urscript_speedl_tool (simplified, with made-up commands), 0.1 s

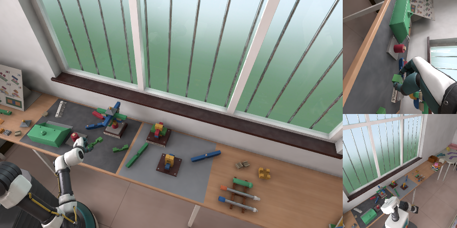R -450 1145 677, 42 76 49, -75 -1 66, 10, tips 15 28 124, 15 62 126, 7 45 63, -10 43 56, -22 41 51. Base. Camera 1228, 3 77 64, 100 -4 0

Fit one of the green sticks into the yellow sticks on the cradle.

speedl(in_tool([-0.001, 0.006, 0.002, 0.00, 0.00, 0.00]), a=5)
rq_move(255)
set_thumb([0.000, 0.000, 0.000])
set_index([0.000, 0.000, 0.000])
set_middle([0.000, 0.000, 0.000])
set_ring([0.000, 0.000, 0.000])
set_little([0.000, 0.000, 0.000])
set_base([0.095, 0.038, -0.47])
